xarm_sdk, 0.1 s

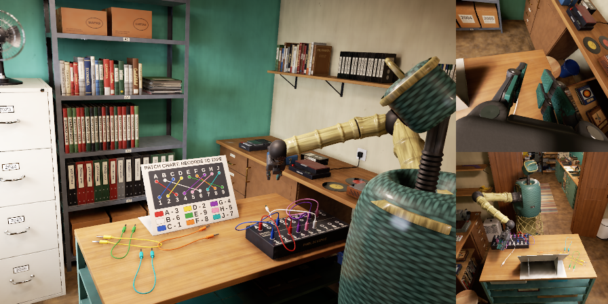R 813 -514 1020, 46 -56 -69, -74 -67 5, 31. Camera -149 907 1575, 64 -72 -26, -74 -67 5
arm.set_servo_cartesian([813.0, -514.2, 1020.1, 176.1, -46.0, -45.3])
arm.set_gripper_position(233)

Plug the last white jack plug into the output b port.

arm.set_servo_cartesian([829.1, -519.9, 965.3, 177.3, -48.7, -42.0])
